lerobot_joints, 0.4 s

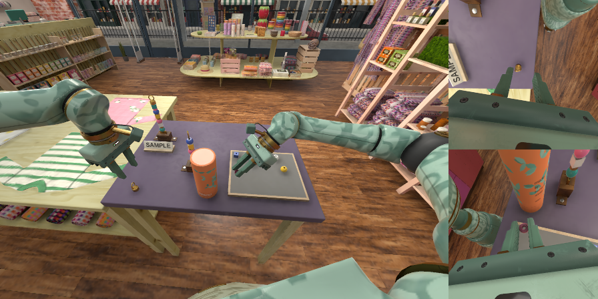R joints 73 56 -82 107 -83 66 -78, 412 -134 1068, -9 71 -70, 99 13 1, 18. L joints 111 40 -111 102 -106 93 -90, 460 198 1115, -1 0 -100, -87 49 1, 38. Torso joints 431. Base. Camera 117 -19 1472, 70 -16 -70, -23 -97 0
{"right_j1.pos": 73.2, "right_j2.pos": 56.3, "right_j3.pos": -82.2, "right_j4.pos": 107.3, "right_j5.pos": -83.2, "right_j6.pos": 65.9, "right_j7.pos": -78.1, "right_grip.pos": 16, "left_j1.pos": 110.6, "left_j2.pos": 40.4, "left_j3.pos": -111.2, "left_j4.pos": 102.1, "left_j5.pos": -106.4, "left_j6.pos": 93.3, "left_j7.pos": -89.6, "left_grip.pos": 35, "t1.pos": 431.5, "forward.pos": 0.0, "left.pos": 0.0, "turn_left.pos": 0.0}

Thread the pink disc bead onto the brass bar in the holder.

{"right_j1.pos": 82.2, "right_j2.pos": 46.7, "right_j3.pos": -79.7, "right_j4.pos": 94.7, "right_j5.pos": -81.9, "right_j6.pos": 76.6, "right_j7.pos": -79.6, "right_grip.pos": 12, "left_j1.pos": 110.6, "left_j2.pos": 40.4, "left_j3.pos": -111.2, "left_j4.pos": 102.1, "left_j5.pos": -106.4, "left_j6.pos": 93.3, "left_j7.pos": -89.6, "left_grip.pos": 35, "t1.pos": 431.3, "forward.pos": -0.1, "left.pos": 0.1, "turn_left.pos": 0.0}
